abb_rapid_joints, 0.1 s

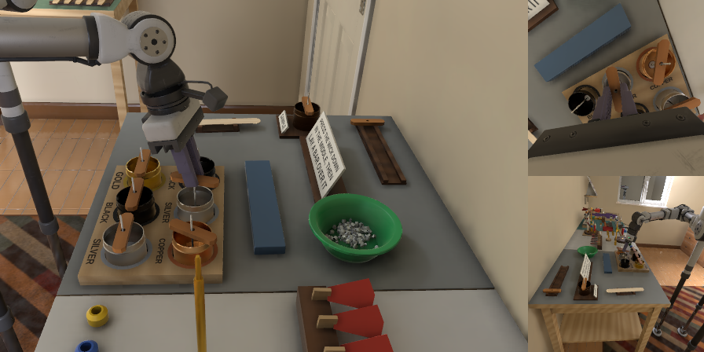R joints 104 95 -95 129 -99 72 -139, 582 -252 98, 25 -6 -97, -25 -97 0, 17. Torso joints 650. Base. Camera 647 -869 529, 6 82 -57, 100 -5 5
MoveAbsJ [104.0,94.6,-95.1,129.2,-99.5,71.9,-138.6], vmax, fine, tool0;
g_MoveTo 16.8;
Set_torso [650.1];
Set_base [0.0,0.0,0.0];

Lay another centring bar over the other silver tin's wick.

MoveAbsJ [103.6,93.4,-97.5,129.0,-102.1,70.8,-138.0], vmax, fine, tool0;
g_MoveTo 0.0;
Set_base [0.0,-0.1,0.0];
